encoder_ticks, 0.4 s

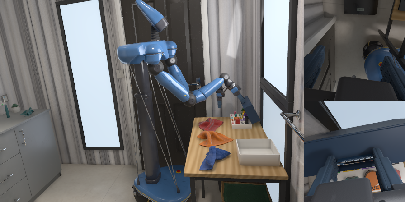R joints -32 35 86 -15 -88 23, 657 80 184, 58 6 -81, 9 -100 0, 60. L joints 32 16 96 0 -112 -32, 458 449 36, 0 0 -100, 0 -100 0, 94. Torso joints 649. Base. Camera 625 -1838 712, -34 91 -25, 94 32 -11
1681,2443,3025,1875,1046,2309,60,2409,2231,3140,2048,773,1688,94,649,0,0,2048

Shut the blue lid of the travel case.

1674,2432,3039,1866,1045,2319,57,2409,2231,3141,2048,773,1687,94,649,0,0,2048
